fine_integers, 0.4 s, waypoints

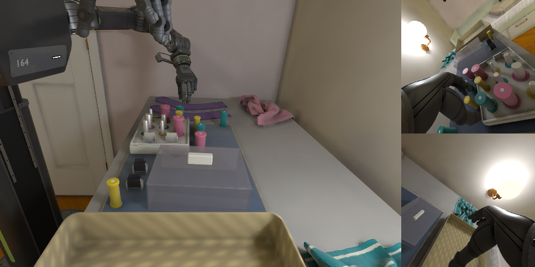R 502 -297 1134, 0 0 -100, 100 0 0, 81, tips 13 -10 103, 18 89 104, 3 90 105, -11 90 102, -24 88 86. L 476 193 907, 1 -3 -100, -50 86 -4, 44, tips 13 -11 104, 20 -67 105, 5 -68 106, -8 -34 55, -18 -33 49. Base. Camera 630 -569 1143, -10 90 -43, 99 13 5
50238,-29740,113415,-22204,-22204,13,8060,1254,-1035,10329,1774,8898,10427,331,8962,10528,-1055,8989,10218,-2367,8784,8576,47648,19289,90664,-8175,30322,-567,4356,1273,-1142,10448,2011,-6739,10534,510,-6778,10559,-841,-3427,5462,-1797,-3340,4930,0,0,0

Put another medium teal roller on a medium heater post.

50243,-29737,113416,-22196,-22199,14,8060,1252,-1034,10329,1776,8898,10428,330,8961,10529,-1056,8989,10218,-2368,8783,8577,62516,24781,87869,-8117,30227,-498,4374,1287,-1138,10450,2008,-6755,10535,506,-6784,10555,-842,-3415,5506,-1782,-3241,5045,-1,2,-2
